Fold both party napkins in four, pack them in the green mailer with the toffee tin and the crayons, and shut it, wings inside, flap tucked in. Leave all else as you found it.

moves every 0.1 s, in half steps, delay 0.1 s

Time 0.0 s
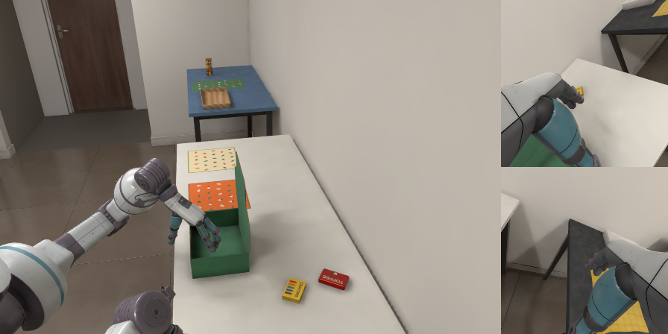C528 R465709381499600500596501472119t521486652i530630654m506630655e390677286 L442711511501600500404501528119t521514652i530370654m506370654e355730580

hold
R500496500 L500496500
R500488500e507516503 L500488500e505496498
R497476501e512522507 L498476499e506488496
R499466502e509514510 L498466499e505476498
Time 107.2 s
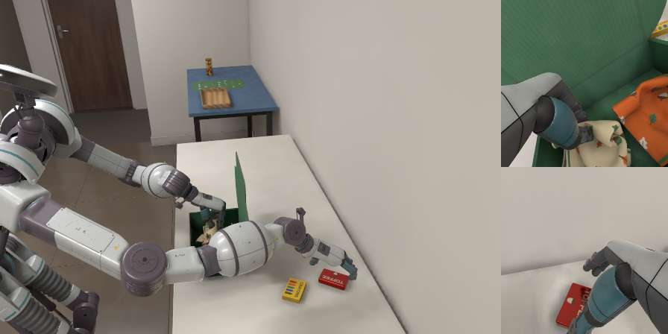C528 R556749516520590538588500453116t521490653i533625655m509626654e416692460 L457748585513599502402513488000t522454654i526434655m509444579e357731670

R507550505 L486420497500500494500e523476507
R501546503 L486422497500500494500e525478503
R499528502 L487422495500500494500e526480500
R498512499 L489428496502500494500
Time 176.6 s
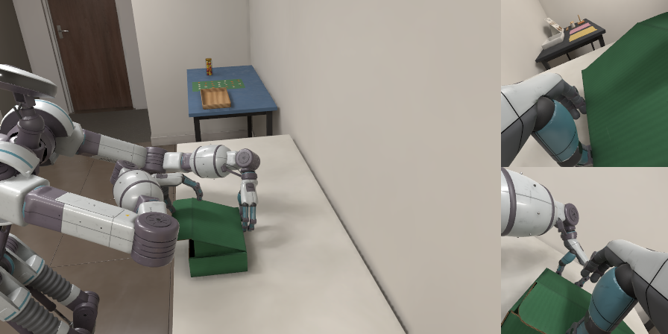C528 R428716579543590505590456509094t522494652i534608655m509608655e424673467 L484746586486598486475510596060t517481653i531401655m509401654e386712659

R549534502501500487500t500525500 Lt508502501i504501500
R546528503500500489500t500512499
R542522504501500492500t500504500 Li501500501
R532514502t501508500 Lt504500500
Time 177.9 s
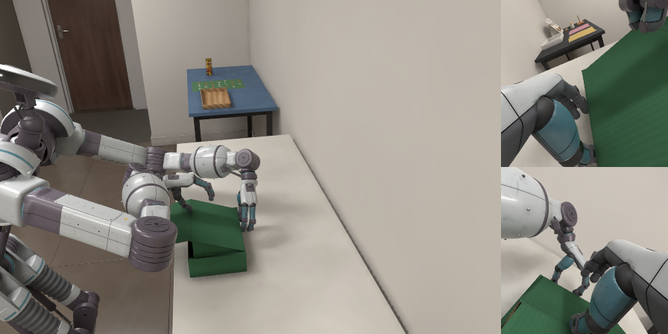C528 R439715580546589505588454509071t522517653i534608655m509608655e424673464 L483746585486598486476511597061t522483653i535402655m509401654e386712659

R486410499498500510500t500494500e509454506 Lt502499500i499500500
R479414498498500510500t499485501e510456508
R470426499498500510500t499485501e509462514 Lt500499500
R457450496499500508500t499489500e507474514 Lt499499500i499500500
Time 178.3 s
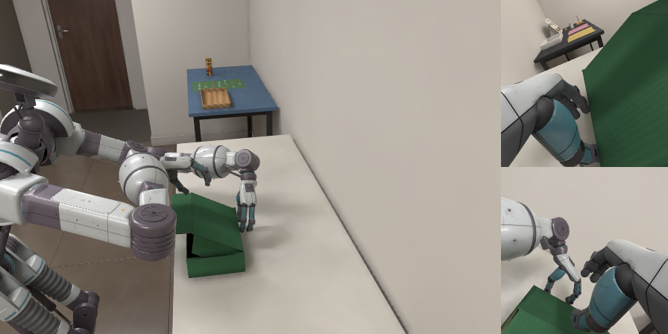C528 R436698579539592504591460510069t522518653i534608655m509608655e425663464 L483746585486598486476510597061t525483653i535402655m509401654e386712659

R450474495e508470518
R467492496e506478513 Lt498499500
R487498499e503488508 Lt498500500
R500500500 Lt498500500
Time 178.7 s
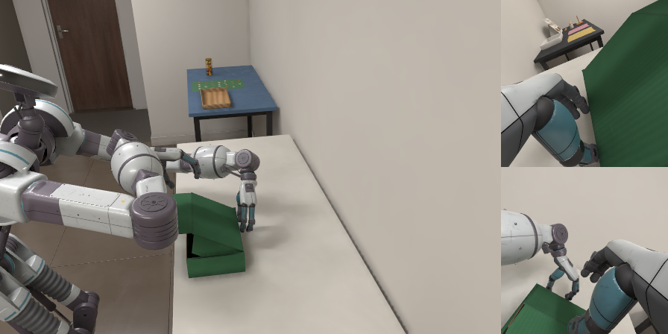C528 R428691579536593504593463510080t521508653i534608655m509608655e427658467 L483746585486598486476510597060t524482653i534402655m509401654e386712659

R502500501499500502500
hold
hold
hold
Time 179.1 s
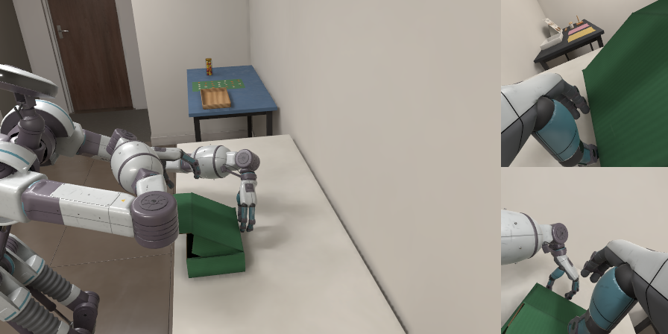C528 R428690579536593504593464510080t521508653i534608655m509608655e427657467 L483746585486598486476510597060t522482653i534402655m509401654e386712659

hold
R498500499
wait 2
R496504499
R484524496e502480501
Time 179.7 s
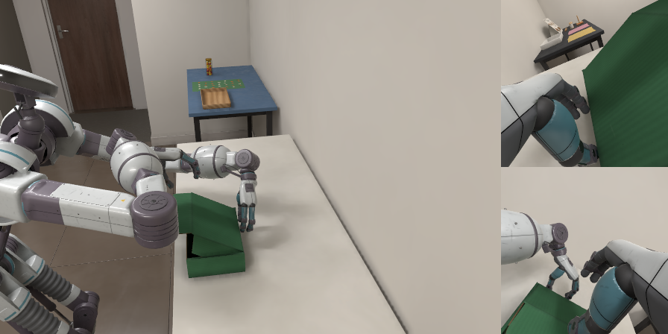C528 R428690578536593504593464510080t521508653i534608655m509608655e427657467 L483746585486598486476510597060t522482653i534402655m509401654e386712659

R471546493e503460508
R466556493e504466510
R471556493e503498510
R483552495e502518505
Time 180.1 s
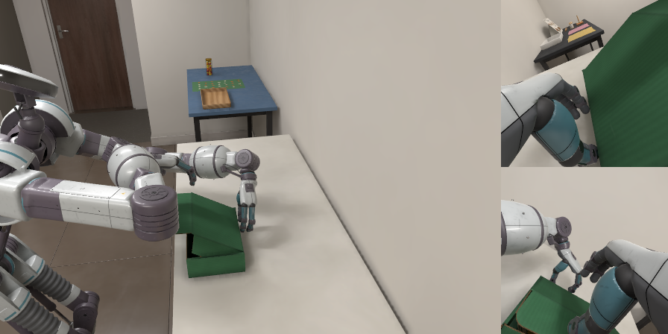C528 R424697577536593504593464510080t521508653i534608655m509608655e427652469 L483746585486598486476510597060t522482653i534402655m509401654e386712659

R497548497
R506538500
R508528501
R506516500500498500500
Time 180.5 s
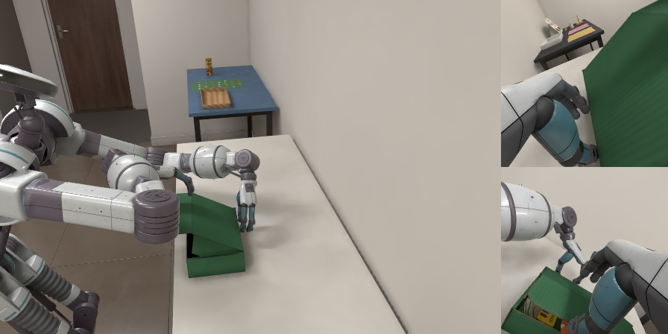C528 R421707577536593504593464510080t521508653i534608655m509608655e427657469 L483746585486598486476510597060t522482653i534402655m509401654e386712659

hold
hold
hold
R506504502
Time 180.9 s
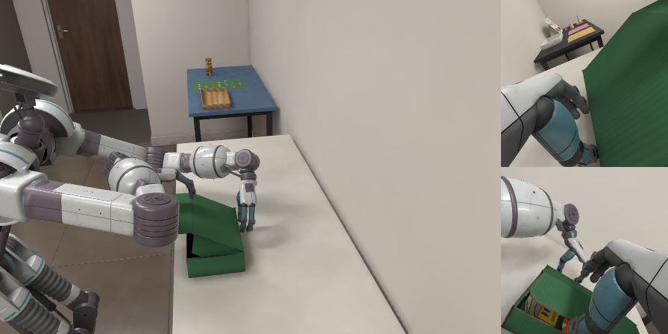C528 R422710577536593504593464511080t521508653i534608655m509608655e427658468 L483746585486598486476510597060t522482653i534402655m509401654e386712659

R510510502501500498500
R510520502500500496500
R510528502501500492500e500510506
R514534501503500488500t500501500e500512506
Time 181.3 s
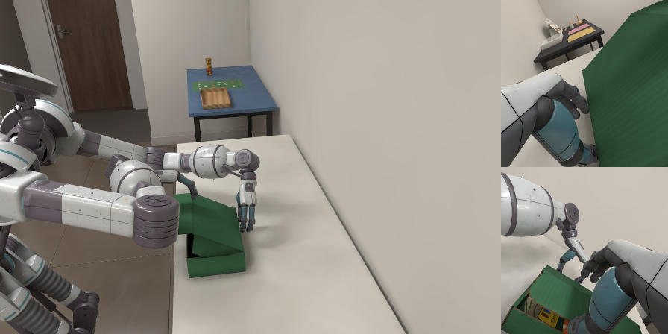C528 R423713577538593504592462511081t521507653i534608655m509608655e427659468 L483746585486598486476510597060t522482653i534402655m509401654e386712659

R523534503501500486500e500514504
R532534502501500487500t500504501e499512504
R538530502503500488500
R543526504501500492500t501508501 Li501500500
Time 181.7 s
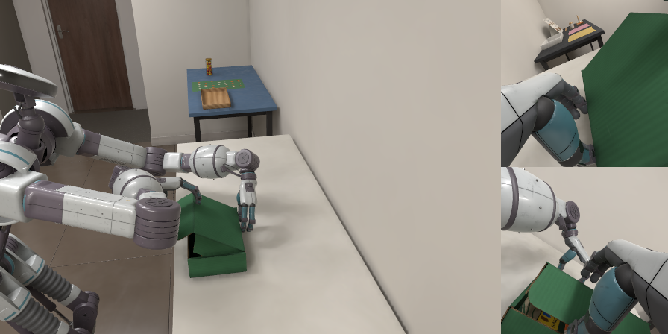C528 R428719578545589505588454510086t521501653i534608655m509608655e427661469 L483746585486598486476510597060t520482653i533402655m509401654e386712659

R545522505500500494500t501510501
R548516504t501510500e497498490
R544514503t501510500e497494490
R530506501e498494495 Lt502501500
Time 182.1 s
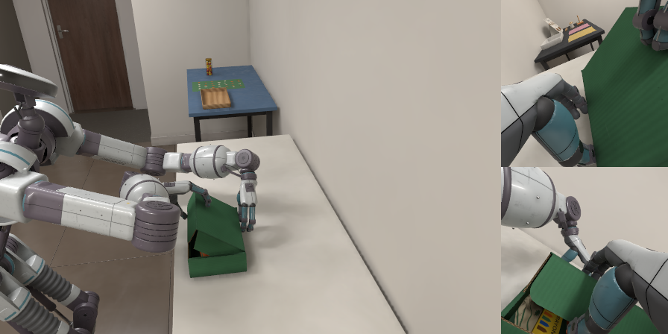C528 R436723579548588505587452510082t521506653i534608655m509608655e426663468 L483746585486598486476510597060t520482653i533402655m509401654e386712659

R513502501
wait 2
Rt500504500 Lt502501500
Rt500503500
R506504502499500508500
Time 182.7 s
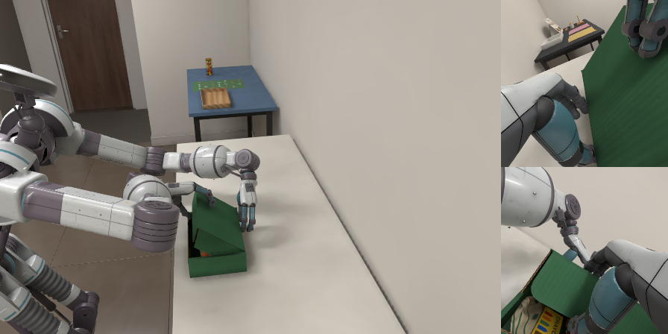C528 R440724579548587505587452510078t522510653i534608655m509608655e426662467 L483746585486598486476510597060t521482653i533402655m509401654e386712659

R516508504497500523500t500502500 Lt503501500
R520514504497500533500e496488479 Li501499500
R516522502497500535500e497490481
R506528500499500523500t500501501e496502488 Lt502500501
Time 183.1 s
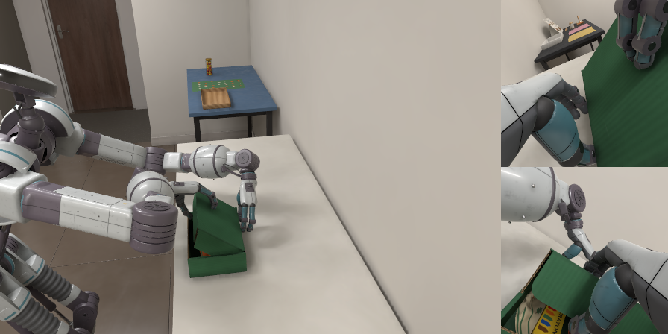C528 R441726579536593504593464511078t521510653i534608655m509608655e426661465 L483746585486598486476510597060t521483653i533402655m509401654e386712659

R494534500500500506500
R487532499499498502500
R487528499500498511500t501503500i499500500
R490522498498500521500t501506500i500498500m500497500 Li501500499
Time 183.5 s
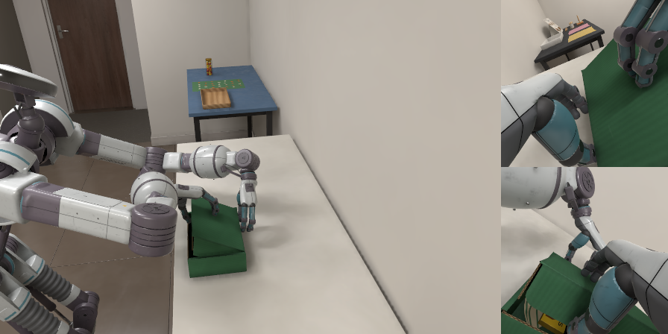C528 R441731579527596503596473511083t521506654i534609655m509610654e425663464 L483746585486598486476510597060t521482654i534402655m509401654e386712659

R489524500498500527500
R489526500498500527500t500507500e498502495
R489526500498500521500t500508500i500498500m500495500e499502497
R492526499498500516500t500508500m500494500 Lt502500500i501499501
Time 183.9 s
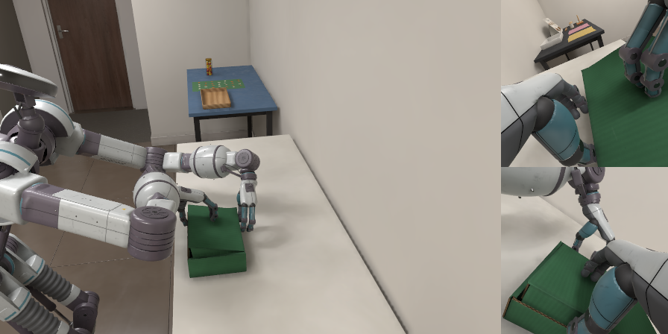C528 R438737579512599502599487512084t522506653i534608655m509612654e424664463 L483746585486598486476510597060t522482654i534402654m509401654e386712659

R494526500499500513500t500508500i500498500m500492500 Lt501500499
R496522500500500511500t500509500i500497500
R496514499500500506500t500507500m500493500
R496510499i500498500 Li499500500
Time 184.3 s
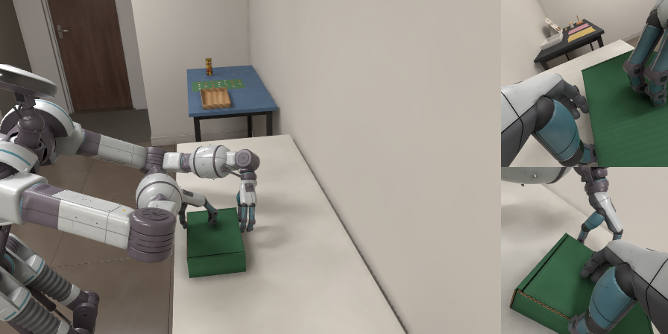C528 R436740579506600501599494512078t522510653i534607655m509610654e424666462 L483746585486598486476510597060t522482653i535401655m509401654e386712659

Rt500503500m500496500
Rt500501500i500499500
R498492499t500499500i500501500m500498500 L504480500t501505500i500496500m500497500
R498462499t500494500i500505500m500503500e503472497 L512442503t501509500i500491500m500493500
R497434490t500488500i500510500m500509500e501458487 L512412513500496500500t500513500i500488500m500490500
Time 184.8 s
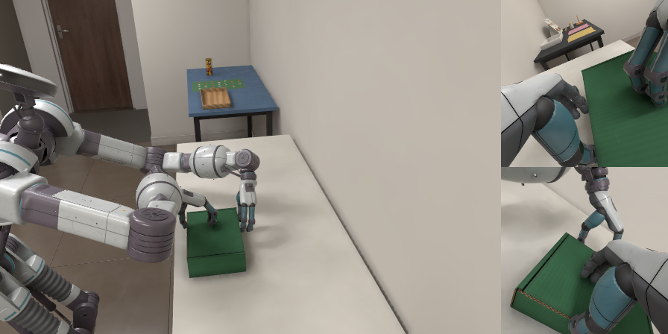C528 R436740579504600500599496512075t522512653i534606655m509607654e424665462 L483745585486598486476510597062t522483653i533401655m509401654e386712659

R494428478t500487500i500511500m500511500e495458470 L501408530501488498500t499511500i500489500m500489500
R490442461e487466458 L486424551501482498500t499510500i500491500m500489500
R489452452e482468448 L476434566499476497500t499508500i500492500m500490500
R488462444e477472439 L470444574498472499500
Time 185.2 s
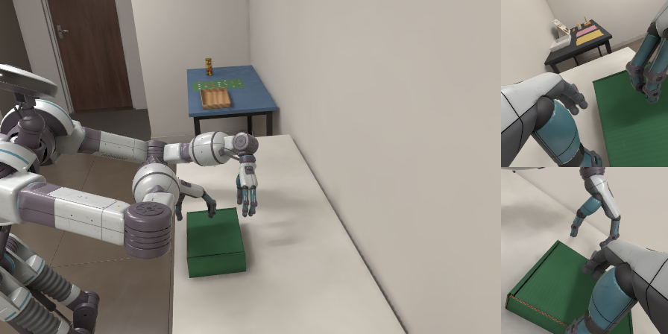C528 R435727574504600501599496512098t521499653i534617655m509617654e423657457 L483727591488598485469510595088t522496653i534387655m509388655e386706665

R489466442e474476440 L468446575498472499500
R489464442e471476439 L469444574499472497500
R489464442e468476440 L469444574499472497500
R488464444e466476439 L469442574499470497500
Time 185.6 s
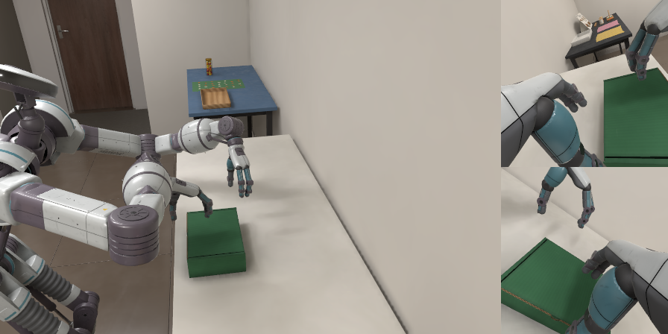C528 R433719562504600501599496512100t521497653i534618655m509618654e418652444 L477715606493598482451512586099t521502653i534382655m509382654e374704681

R488466444e464478440 L468446575498470499500
R492472456 L474458559498478499500
R496486477 L488478530500490500500
hold
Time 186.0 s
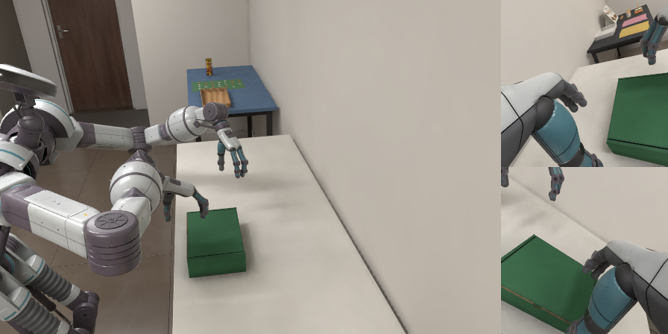C528 R430711551504600501599496512100t521497653i534618655m509618654e410647432 L471703621499598480435515574100t521502653i534382655m509382654e362700693

hold
hold
hold
hold
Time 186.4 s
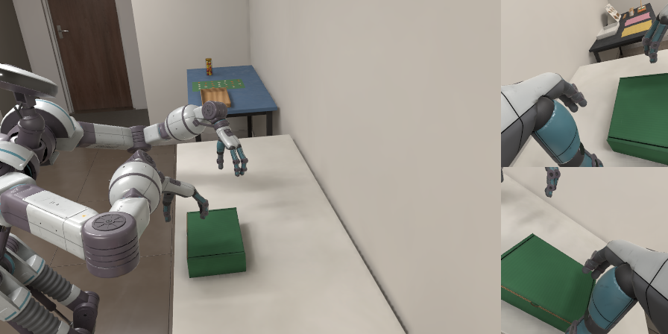C528 R431712550504600500599496512100t521497653i534618655m509618654e410647431 L471704622499598481434514574100t521502653i534382655m509382654e362700693

R497498501 L496500499
R498500499 L497500497
hold
hold
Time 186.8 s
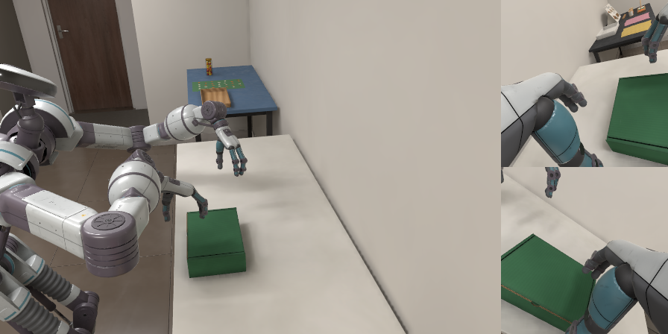C528 R430711550504600500599496512100t521497653i534618655m509618654e410647431 L470703621499598481434514574100t521502653i534382655m509382654e362700694

hold
hold
hold
hold
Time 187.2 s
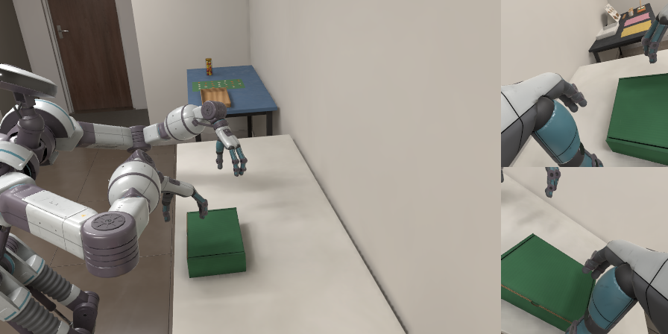C528 R430711550504600500599496512100t521497653i534618655m509618654e410647431 L470703621499598481434514574100t521502653i534382655m509382654e362700694

hold
hold
hold
hold
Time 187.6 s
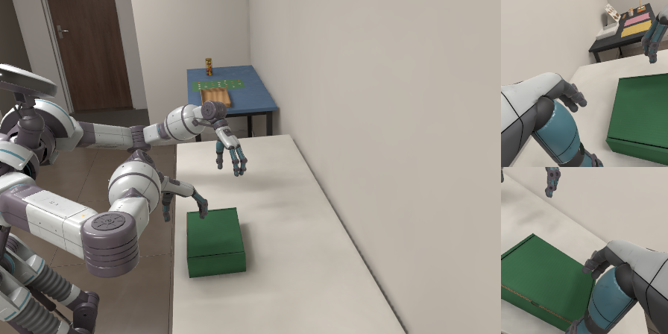C528 R430711550504600500599496512100t521497653i534618655m509618654e410647431 L470703621499598481434514574100t521502653i534382655m509382654e362700694

done
